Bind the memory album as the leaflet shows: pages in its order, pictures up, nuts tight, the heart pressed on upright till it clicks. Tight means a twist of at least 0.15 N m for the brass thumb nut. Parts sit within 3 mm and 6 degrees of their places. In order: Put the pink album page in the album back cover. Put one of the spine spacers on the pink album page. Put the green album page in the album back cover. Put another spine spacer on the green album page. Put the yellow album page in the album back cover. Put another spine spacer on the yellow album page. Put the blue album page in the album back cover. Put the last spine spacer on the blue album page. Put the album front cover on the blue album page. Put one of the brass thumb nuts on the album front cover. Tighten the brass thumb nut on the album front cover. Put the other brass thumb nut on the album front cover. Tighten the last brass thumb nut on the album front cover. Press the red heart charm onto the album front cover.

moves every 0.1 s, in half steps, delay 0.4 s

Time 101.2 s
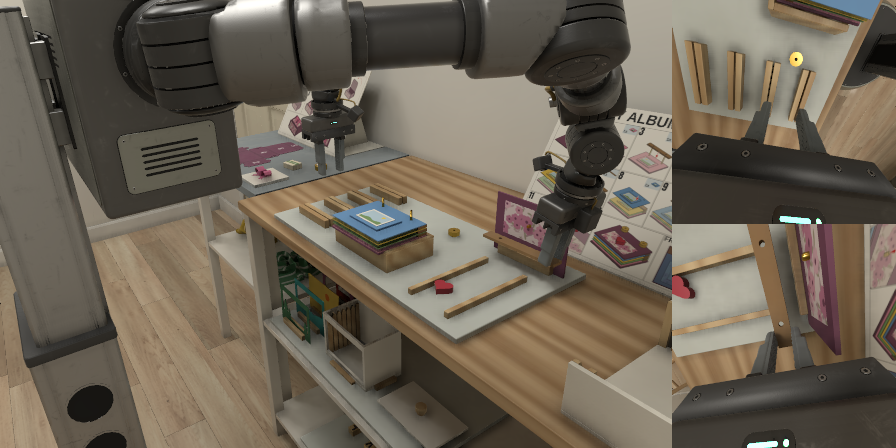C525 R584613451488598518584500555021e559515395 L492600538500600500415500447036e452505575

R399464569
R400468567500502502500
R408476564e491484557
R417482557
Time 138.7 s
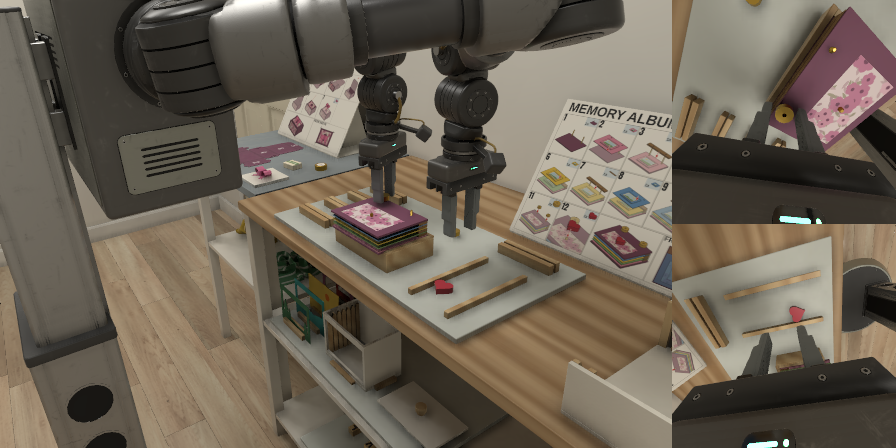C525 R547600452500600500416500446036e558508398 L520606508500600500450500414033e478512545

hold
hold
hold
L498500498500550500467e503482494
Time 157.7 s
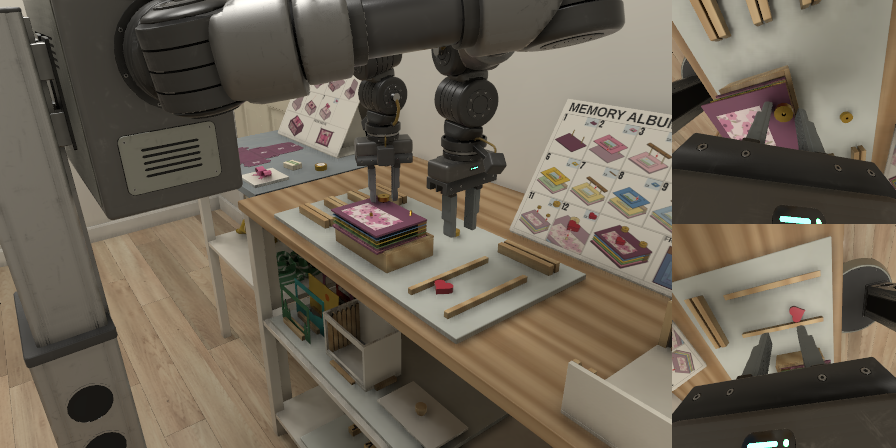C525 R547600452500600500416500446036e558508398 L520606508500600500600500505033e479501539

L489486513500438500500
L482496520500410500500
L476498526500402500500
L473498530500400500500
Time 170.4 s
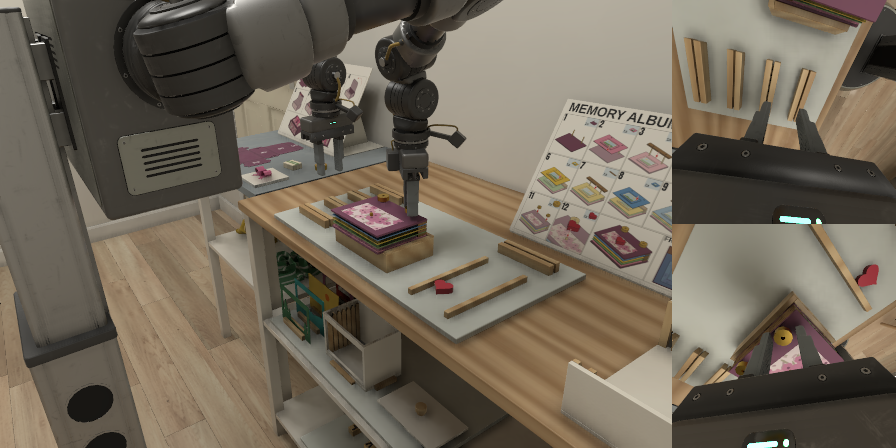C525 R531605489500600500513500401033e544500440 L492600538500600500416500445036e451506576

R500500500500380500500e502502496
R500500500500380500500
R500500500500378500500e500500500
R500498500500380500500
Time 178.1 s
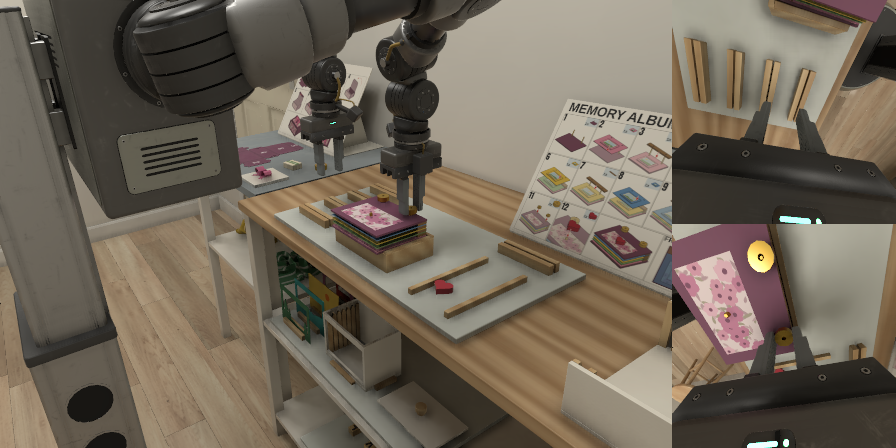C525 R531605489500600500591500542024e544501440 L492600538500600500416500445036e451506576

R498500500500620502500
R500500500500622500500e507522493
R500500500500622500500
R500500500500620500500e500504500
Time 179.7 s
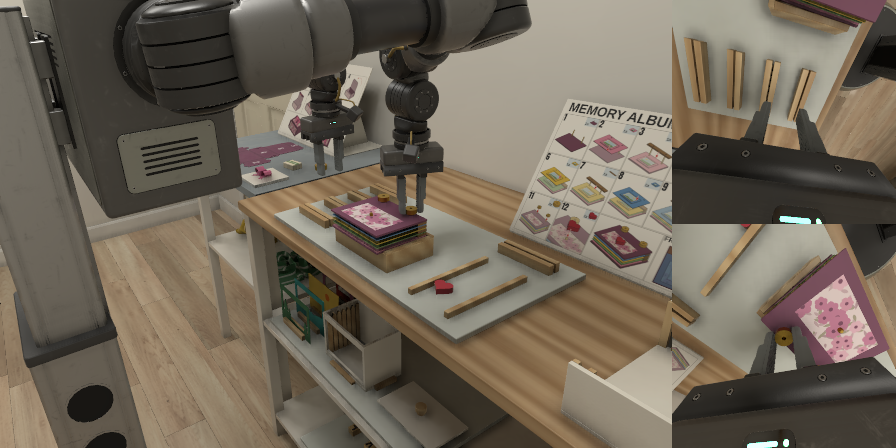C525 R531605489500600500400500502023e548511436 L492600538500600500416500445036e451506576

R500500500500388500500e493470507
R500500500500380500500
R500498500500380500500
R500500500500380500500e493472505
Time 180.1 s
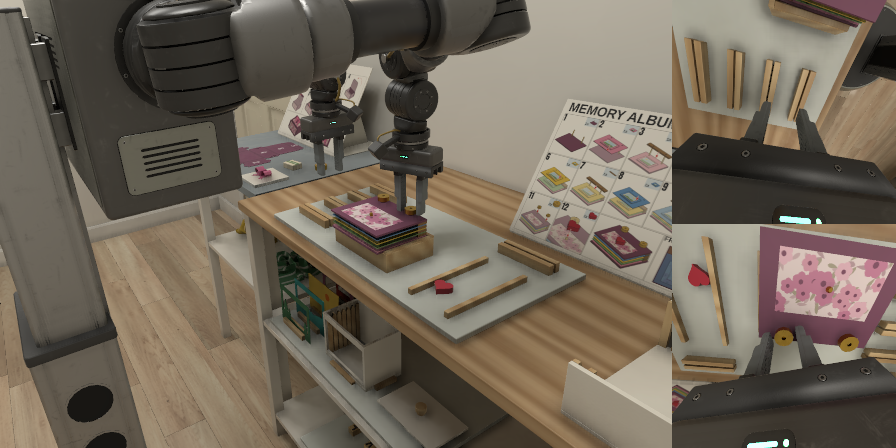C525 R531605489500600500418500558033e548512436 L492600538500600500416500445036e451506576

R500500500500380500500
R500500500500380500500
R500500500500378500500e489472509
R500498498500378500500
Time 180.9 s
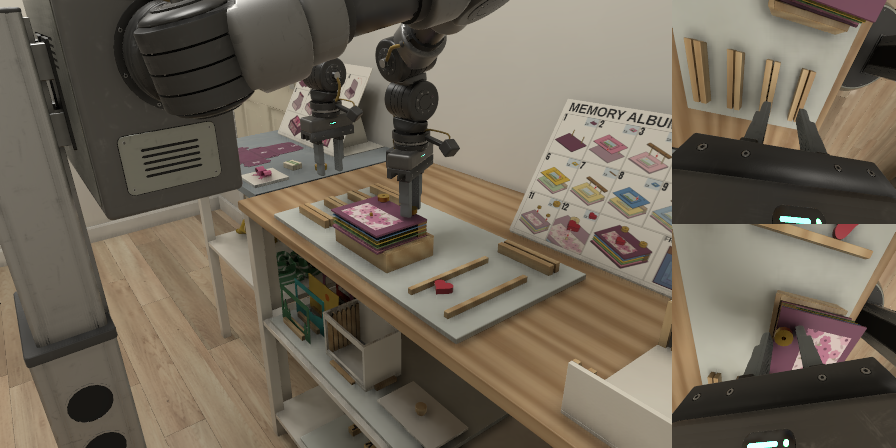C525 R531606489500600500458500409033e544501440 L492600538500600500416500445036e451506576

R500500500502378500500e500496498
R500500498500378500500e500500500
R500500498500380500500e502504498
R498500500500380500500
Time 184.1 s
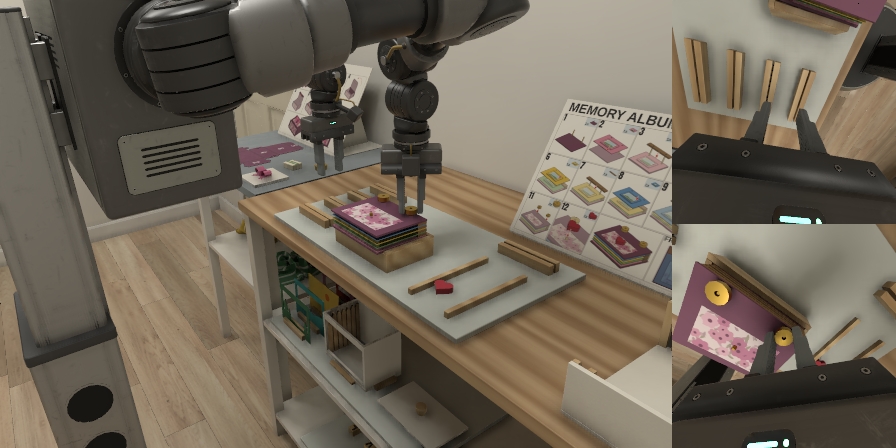C525 R531605489500600500597500475024e547508437 L492600538500600500416500445036e451506576

R498500500500622500500e500498500
R500500500500620500500e500496500
R500500500500620500500e500494500
R500500500500622500500e500498500
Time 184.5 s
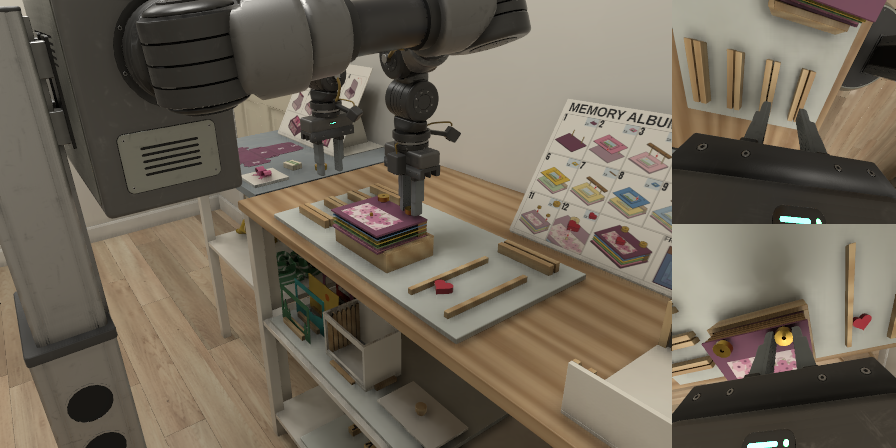C525 R531605489500600500542500409024e548512436 L492600538500600500416500445036e451506576

R500500500500622500500e502502498
R500500500500620500500e500502500
R500500500500620500500e500504500
R500500500500620500500e500498500
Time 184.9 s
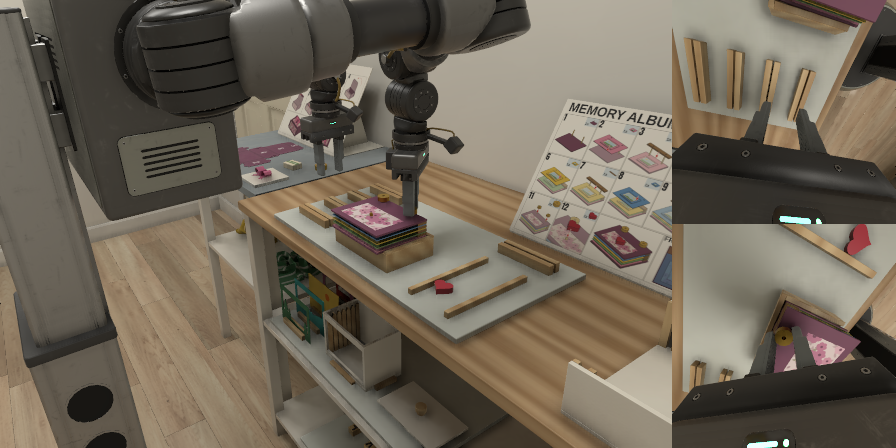C525 R531606489500600500455500411024e548511436 L492600538500600500416500445036e451506576

R500500500500620500500e502500498
R500500500500620500500
R498500500500604500510
R498500500500520500509
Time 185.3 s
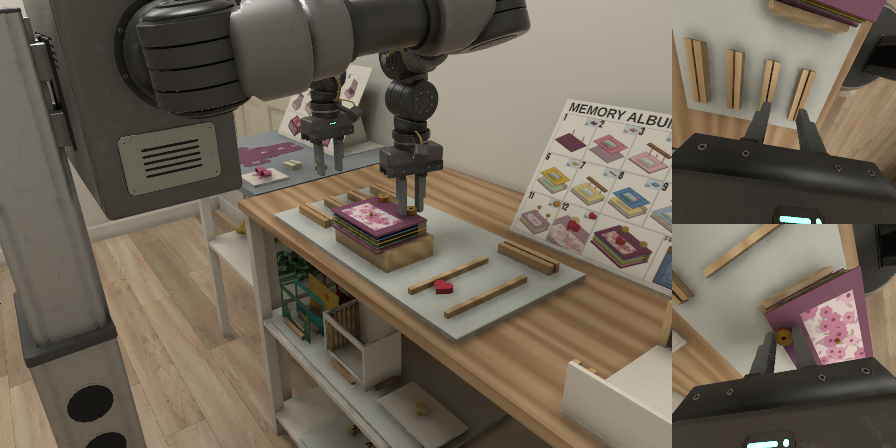C525 R531606489500600500402500480024e548512436 L492600538500600500416500445036e451506576

R498500500500434500500e498480504
R498500500500388500500
R500500500500378500500
R500500500500378500500
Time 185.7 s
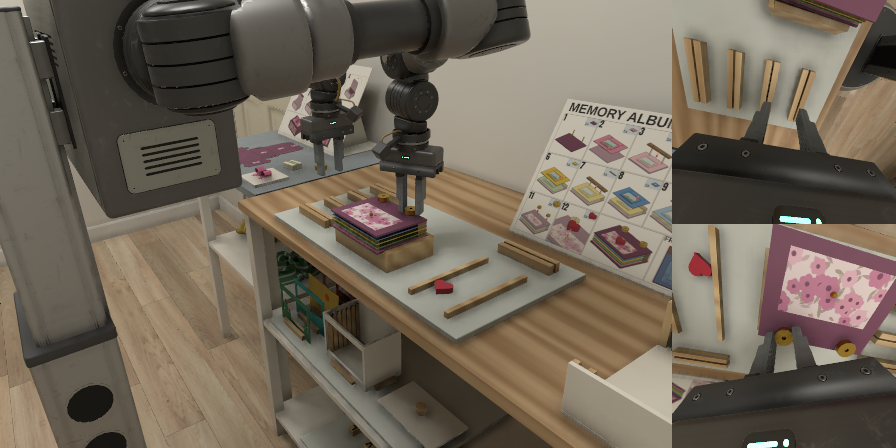C525 R531606489500600500420500560024e548514436 L492600538500600500416500445036e451506576

R500500500500380500500e493472507
R500498500500378500500
R500498498500378500500
R500498500500380500500e489472511
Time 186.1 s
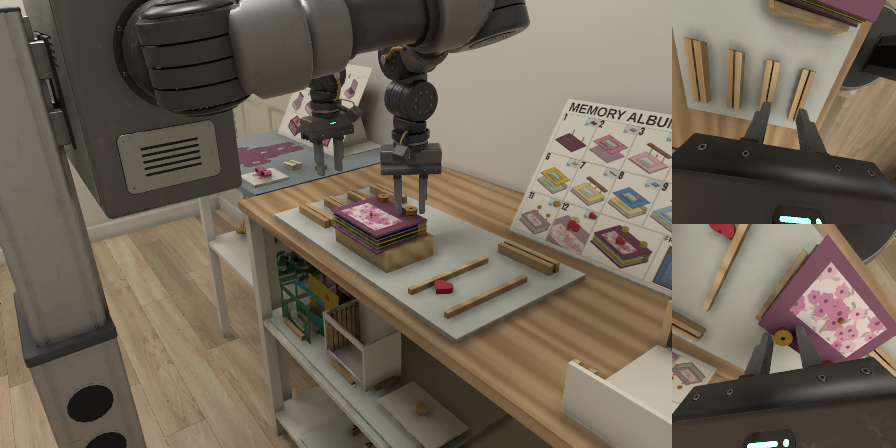C525 R531606489500600500400500498033e547510437 L492600538500600500416500445036e451506576

R500500500500380500500
R500500500502380500500
R500500500502380500500e487472511
R500498500500380500500e487476513
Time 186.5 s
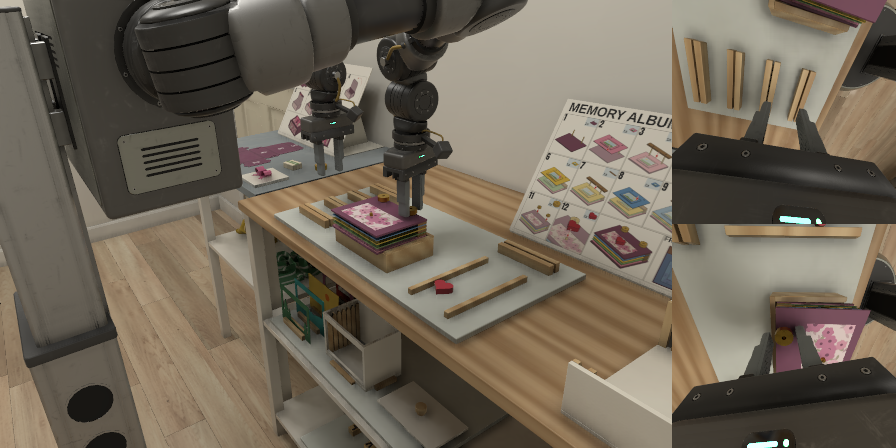C525 R531606489500600500439500421033e546505438 L492600538500600500416500445036e451506576

R500498500500380500500e496490504
R500500500500382500500e500498500
R500502498500380500500e500498500
R500500498500378500500e502504498
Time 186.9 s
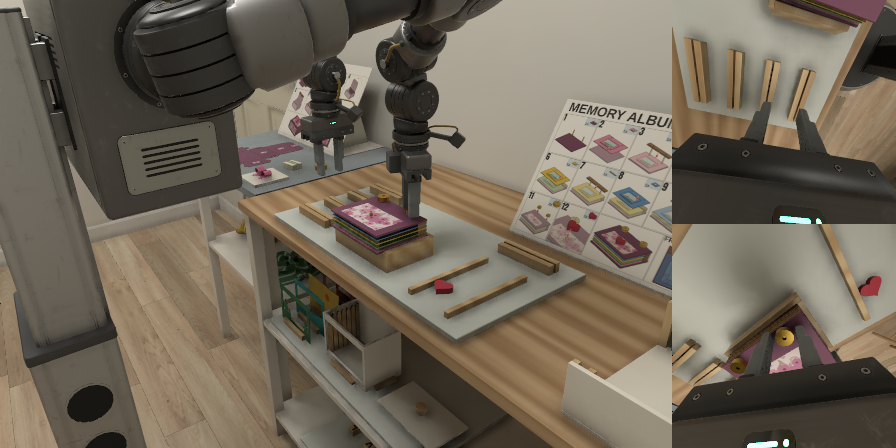C525 R531606489500600500524500403033e543499441 L492600538500600500416500445036e451506576

R500500500500378500500
R500500500502380500500e500500500
R498498500502378500500e500496498
R498500500500380500500e502504498
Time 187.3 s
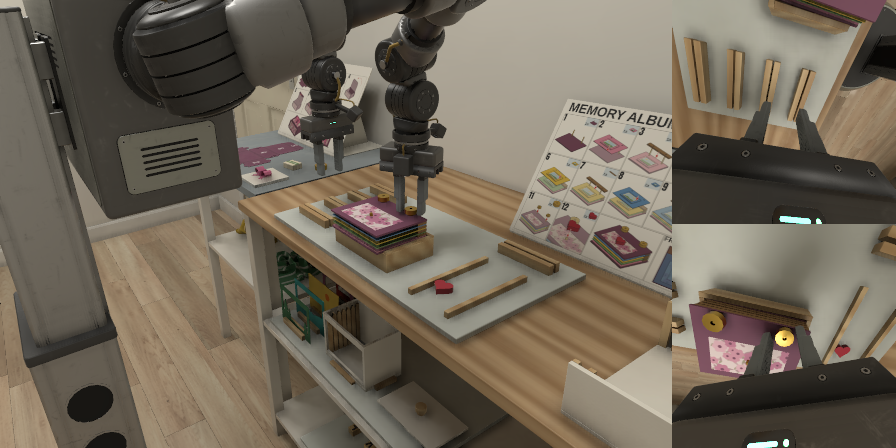C525 R531606489500600500591500458033e542498442 L492600538500600500416500445036e451506576

R500500500500390500500
R502500500500430500500
R500500500500474500500
hold
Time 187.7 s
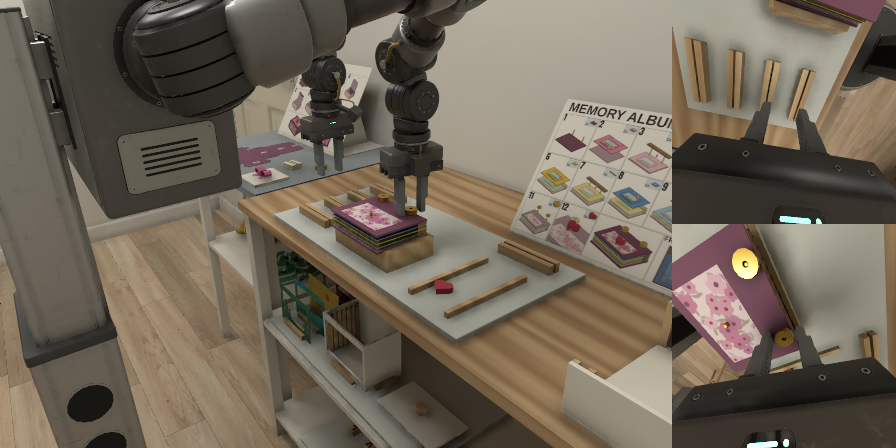C525 R531606489500600500589500545033e542497441 L492600538500600500416500445036e451506576

hold
R500498498500550500467
R500498498500600500500
R500500500500620500500
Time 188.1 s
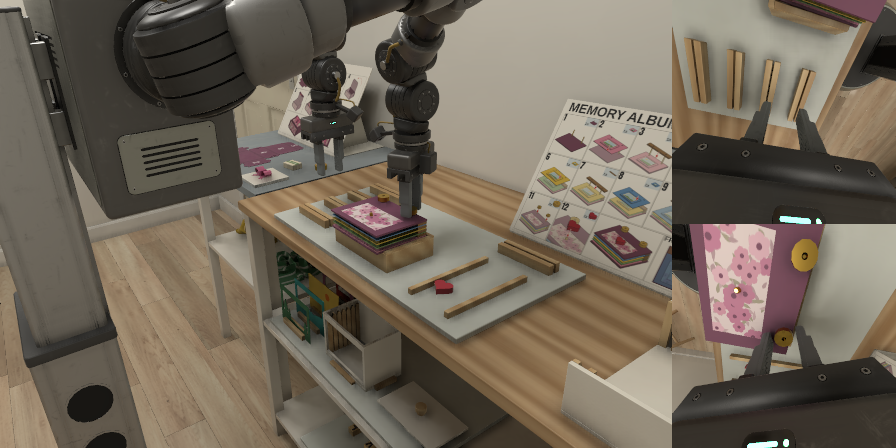C525 R531606489499600500554500584033e542497442 L492600538500600500416500445036e451506576

R500502500500620500500
R500502500500622500500
R500502500500620500500
R500502500500620500500e509524491
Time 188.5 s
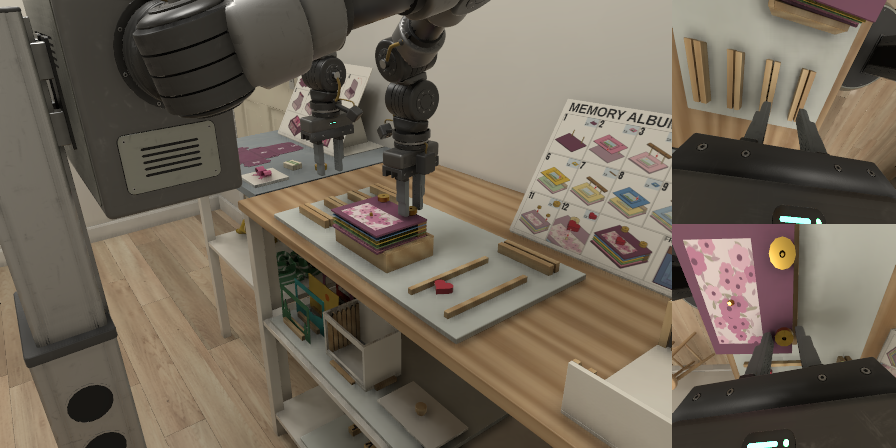C525 R531605489499600500580500560025e543499440 L492600538500600500416500445036e451506576

R500502500500620500500
R498502500500620500500
R498502500500622502500
R498502500500620502500e505518494
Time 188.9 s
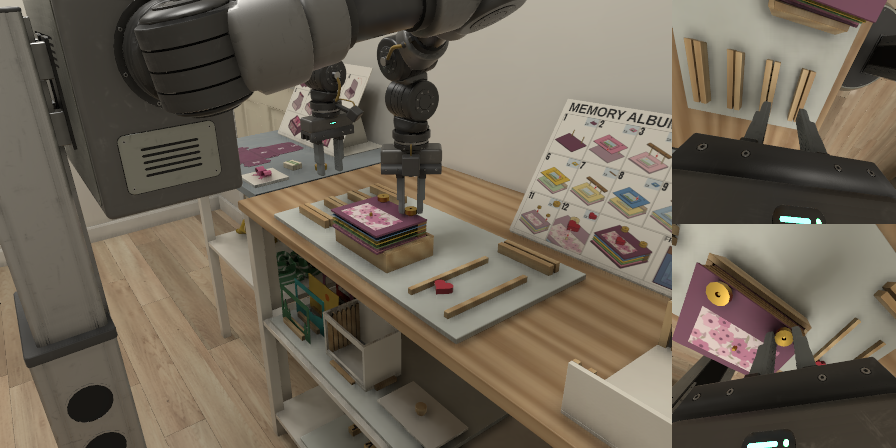C525 R531605489500600500597500475024e546505438 L492600538500600500416500445036e451506576

R498502500500620502500e500502500
R498502502500622500500
R498502502500620500500e498500504
R498502502500622502500
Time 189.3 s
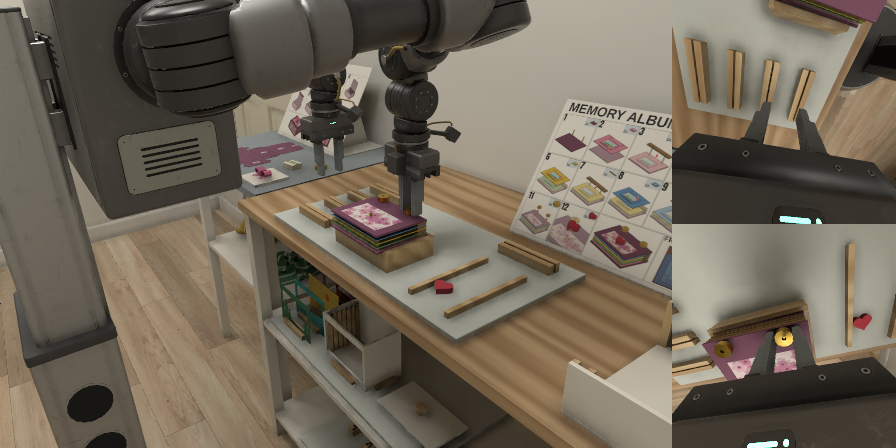C525 R531605489500600500541500409024e548511436 L492600538500600500416500445036e451506576

R500502502500622502500e500498500
R500502500500622500500e500496500
R500502500500620500500e500500500
R500502500500620500500e502502498
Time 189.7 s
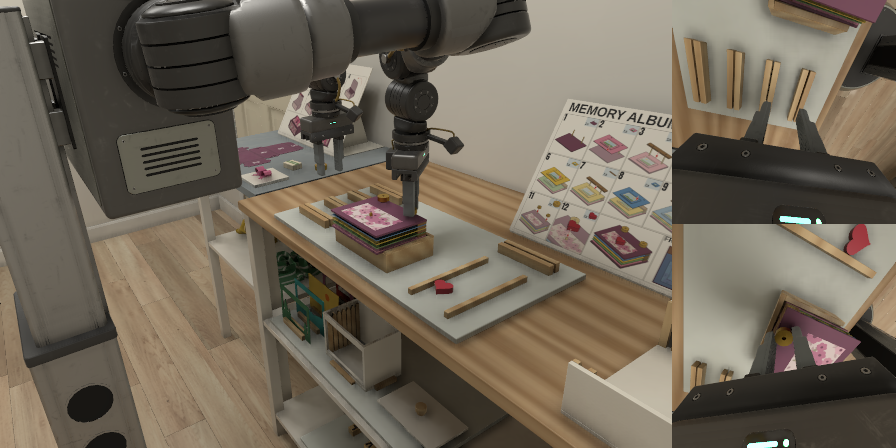C525 R531606489500600500455500411023e548512436 L492600538500600500416500445036e451506576

R500502500500622500500
R500502500500620502500e502514496
R500502500500614502500e498498502
R498502500500572500500
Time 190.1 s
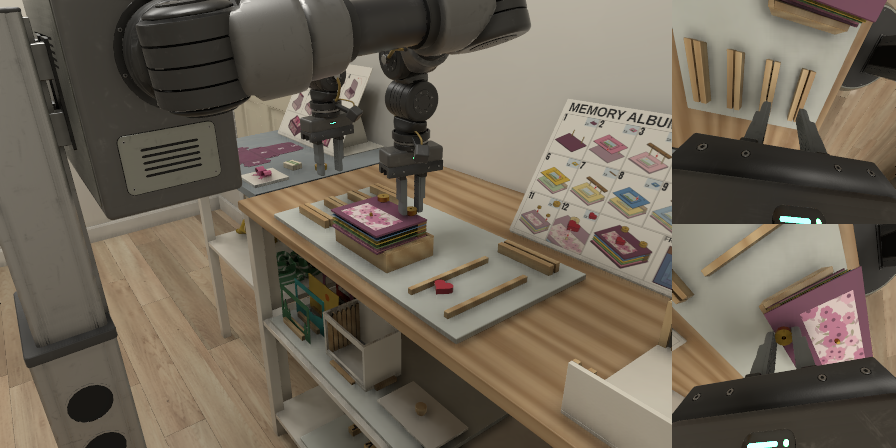C525 R531606489500600500402500479022e548512436 L492600538500600500416500445036e451506576

hold
hold
hold
R500500500500500500500
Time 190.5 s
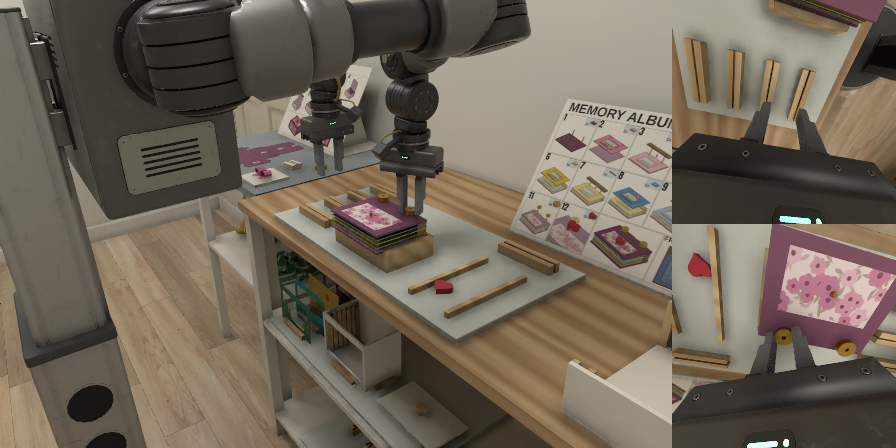C525 R531606489500600500421500562022e548513436 L492600538500600500416500445036e451506576

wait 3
R500500500500450500511
R500500500500400500500
R500500500500380500500e495474506
R500500500500378500500
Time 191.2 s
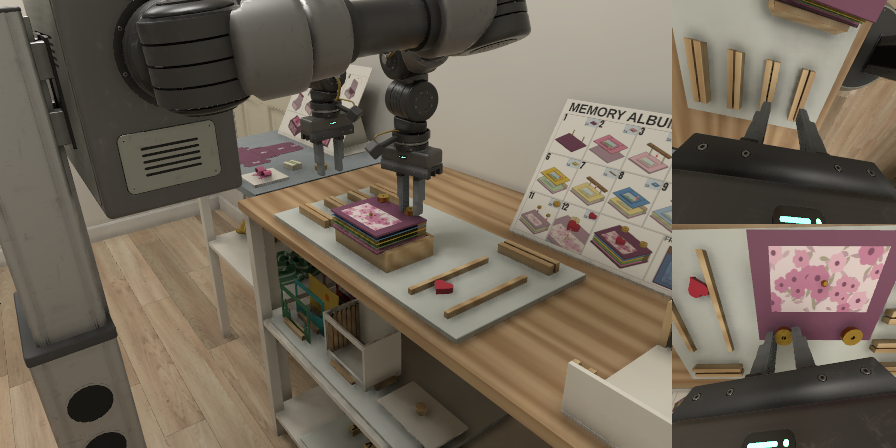C525 R531606489500600500430500571022e548513436 L492600538500600500416500445036e451506576

R500500500500378500500e491468509
R498500500500378500500
R500498500500378500500
R500500500500380500500
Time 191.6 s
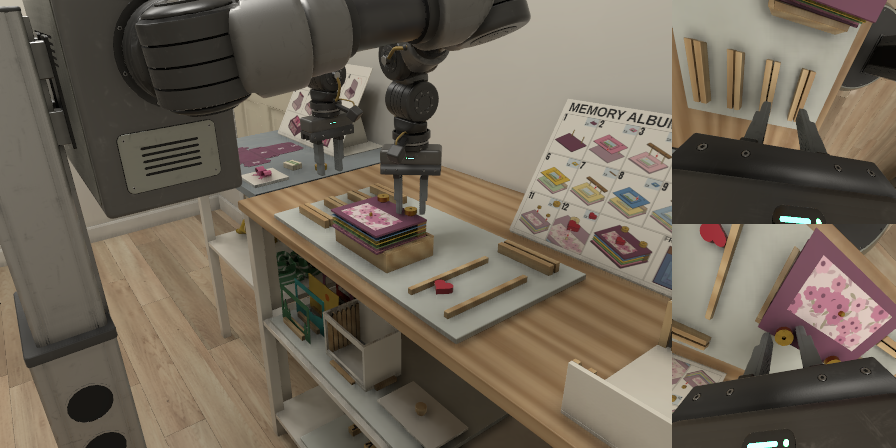C525 R531606489500600500401500510033e547510437 L492600538500600500416500445036e451506576

R500500500500382500500e489472511
R500500498500378500500
R500498500502378500500
R500500500502380500500e496486502
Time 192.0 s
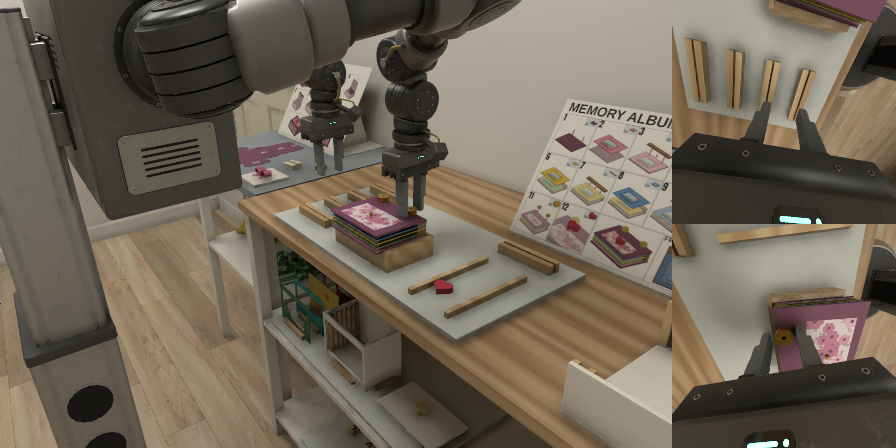C525 R531606489500600500430500428033e545504439 L492600538500600500416500445036e451506576

R500498500500382498500
R500500498500380498500e500500500
R498500500500380500500e504508496
R500500500500378500500e502504498
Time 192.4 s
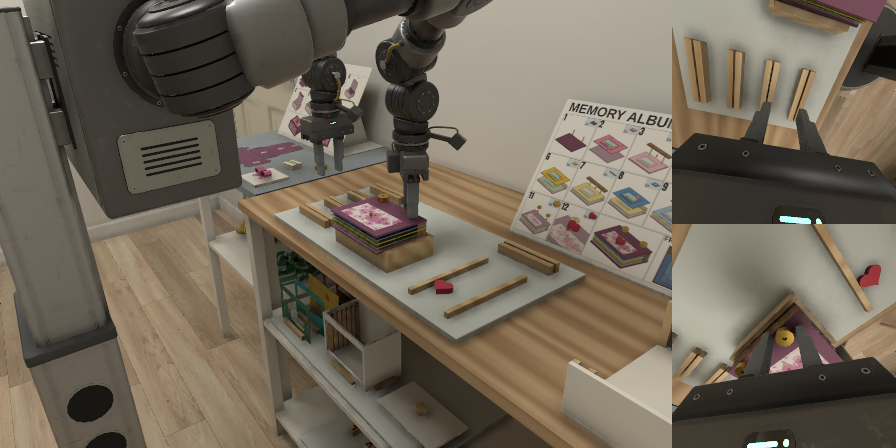C525 R531606489499600500513500401033e543499441 L492600538500600500416500445036e451506576

R500500500500380500500e502502498
R500500500500380500500
R500500500500380500500e500500500
R500500500500388500500
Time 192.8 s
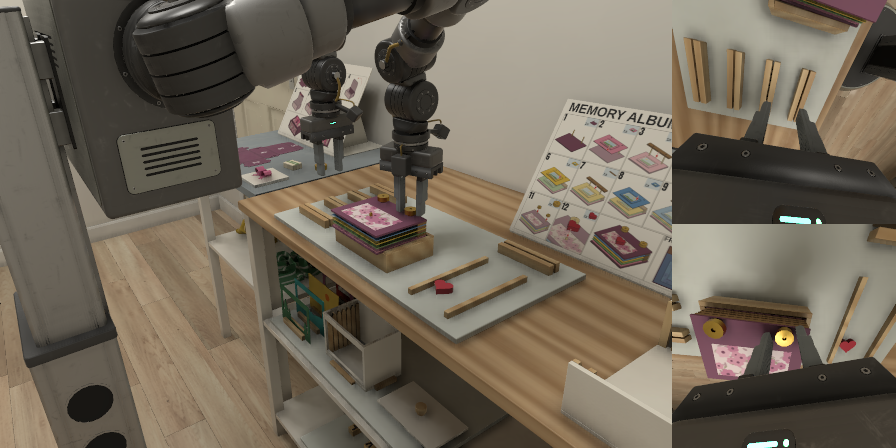C525 R531606489500600500585500448033e543498441 L492600538500600500416500445036e451506576

R500500498500430500500
R500498498500472500500
hold
hold
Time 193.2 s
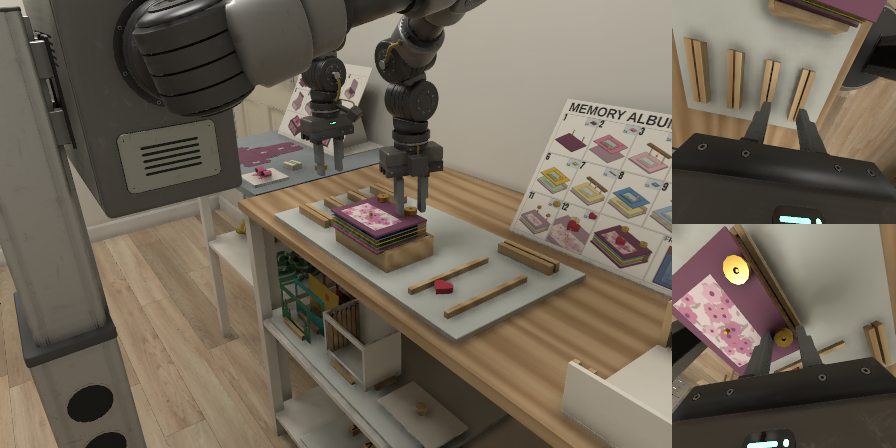C525 R531606489500600500594500533033e542498442 L492600538500600500416500445036e451506576

R500500500500550500467
R500500500500600500500
R500502500500620500500
R502502500500622500500
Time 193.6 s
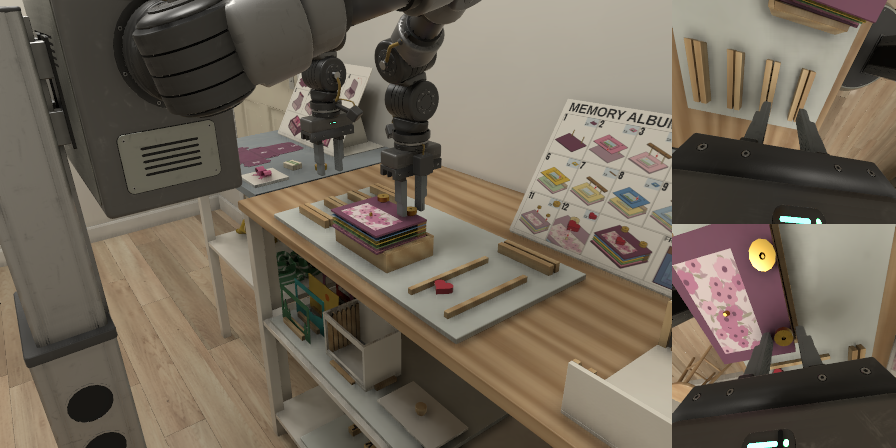C525 R531606489500600500585500553033e542497442 L492600538500600500416500445036e451506576

R500500500500622500500
R500500500500622500500
R500500500500622500500
R500500500500620500500e507522493
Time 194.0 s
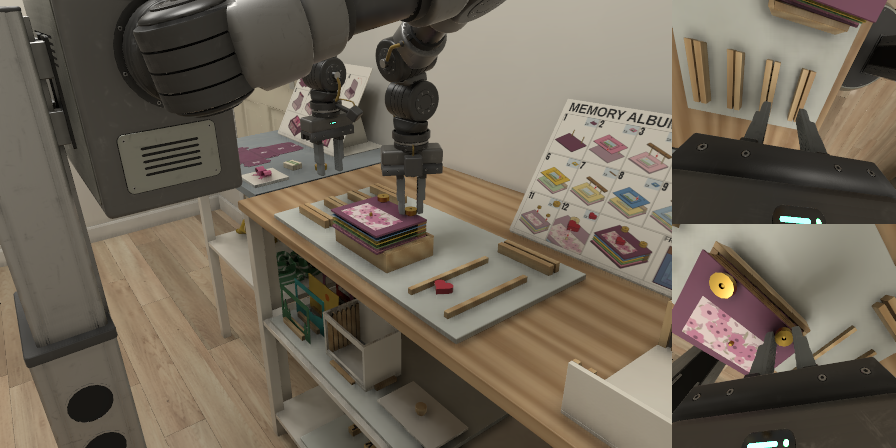C525 R531606489500600500599500487023e544501440 L492600538500600500416500445036e451506576

R498502500500620500500
R498500500500622500500
R498500500500622500500e505514494
R500502500500620502500e500500500
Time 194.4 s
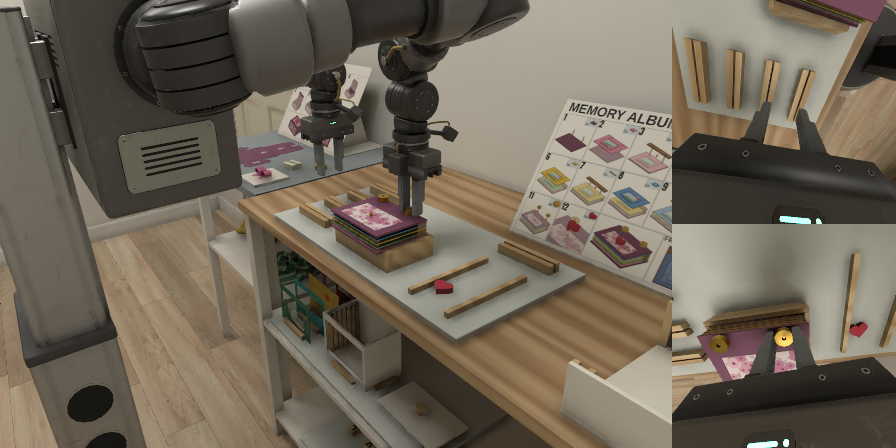C525 R531606489500600500551500414023e547507437 L492600538500600500416500445036e451506576

R500500502500620502500
R500500502500620500500e500500500
R498500500500622500500
R498500500500620500500e500496500
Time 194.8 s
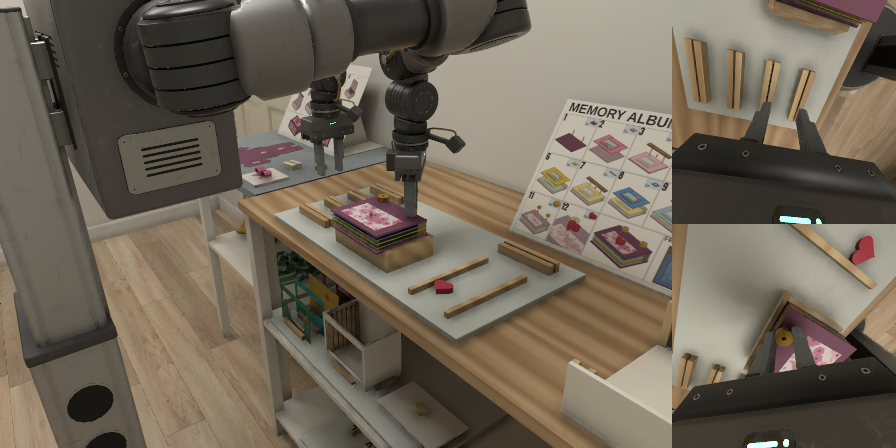C525 R531606489500600500465500406023e548512436 L492600538500600500416500445036e451506576

R500500500500622500500e500500500
R500500502500616500500e498500504
R500500502500588500500e498494504
R500500500500492500500e500500500
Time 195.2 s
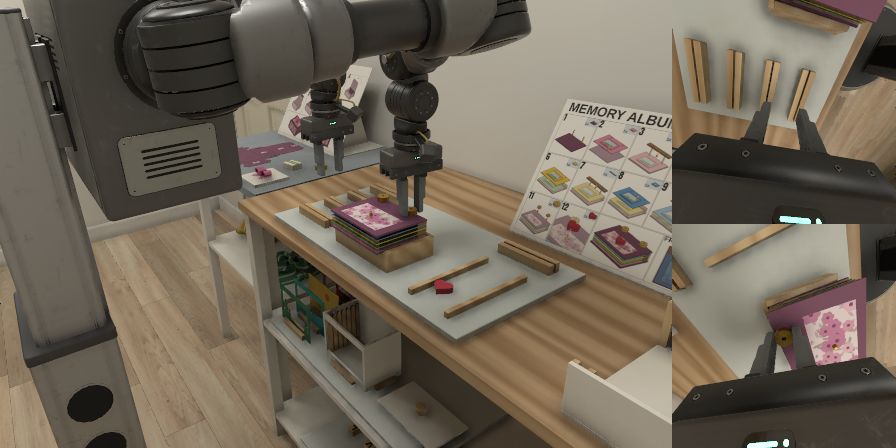C525 R531606489500600500405500469023e548512436 L492600538500600500416500445036e451506576

hold
hold
hold
hold
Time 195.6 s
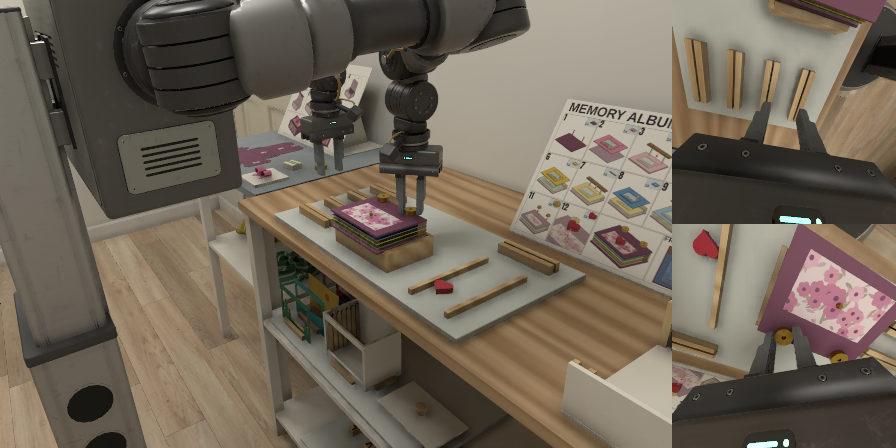C525 R531606489500600500406500534024e547511436 L492600538500600500416500445036e451506576

R500500500500510500500
R500500500500522500500
R500500500500526500500e500494500
R500500500500524500500e495484506
R500500500500516500500
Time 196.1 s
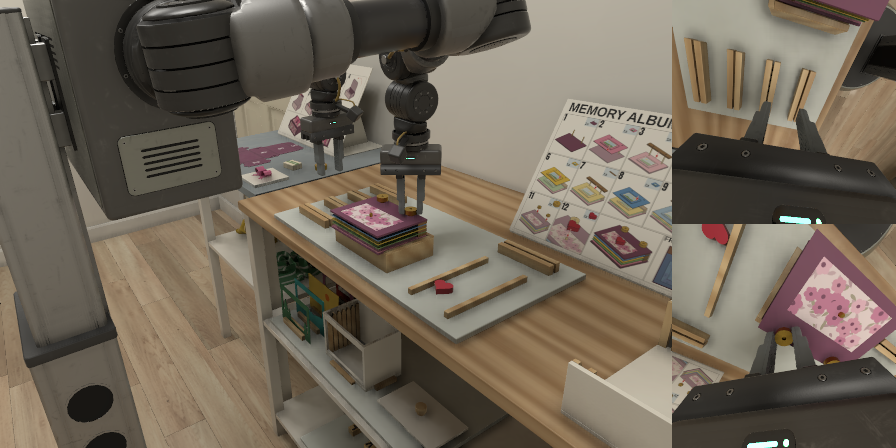C525 R531606489500600500402500518023e548512436 L492600538500600500416500445036e451506576

hold
hold
R500500500500514500500
R500500500500528500500
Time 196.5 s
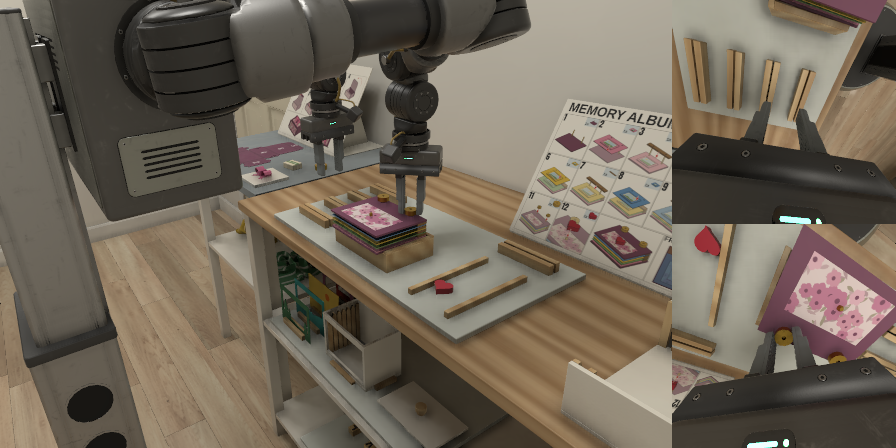C525 R531606489500600500406500533024e547511436 L492600538500600500416500445036e451506576

R500500500500532500500
R500500498500528500500
R500500498500526500500
R500500500500522500500
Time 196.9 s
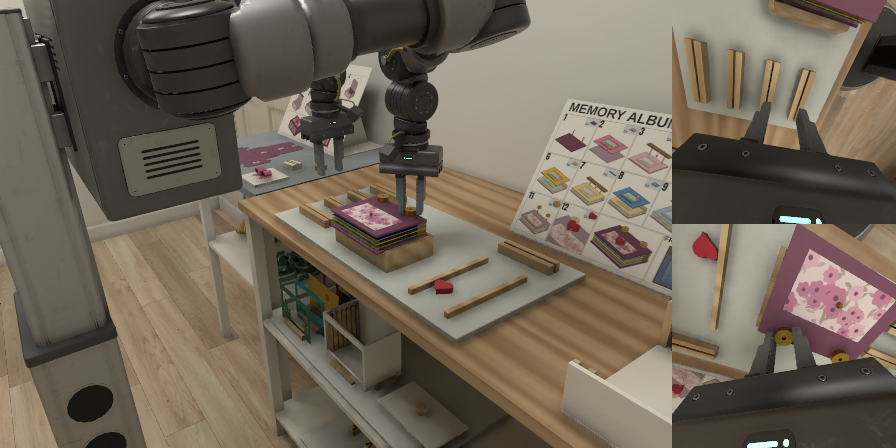C525 R531606489500600500408500539024e547511436 L492600538500600500416500445036e451506576

hold
R500500500500504500500
hold
hold
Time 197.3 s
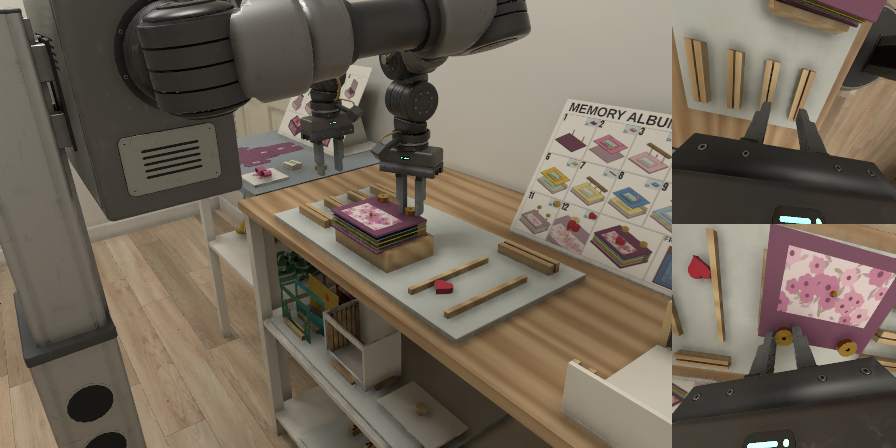C525 R531606489500600500418500557024e548513436 L492600538500600500416500445036e451506576

R500500500500514500500
R500500500500526500500e502500498
R500500500500530500500
R500500500500528500500
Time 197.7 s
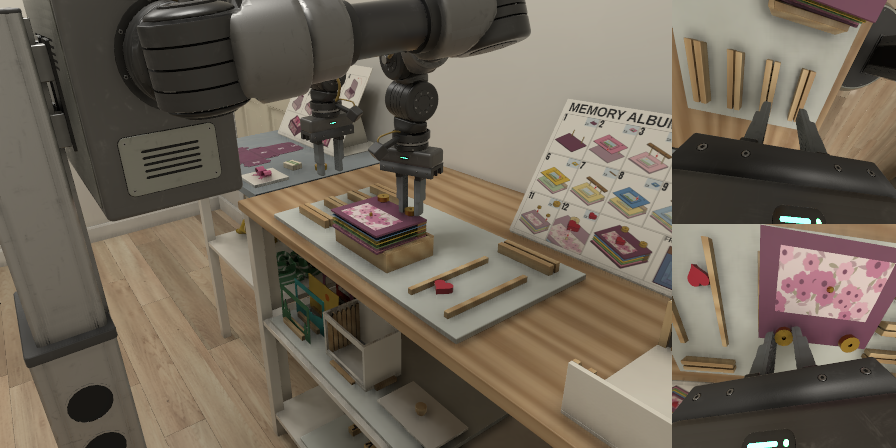C525 R531606489500600500422500562023e548513436 L492600538500600500416500445036e451506576

R500500498500524500500
R500500500500522500500
R500500500500516500500
hold
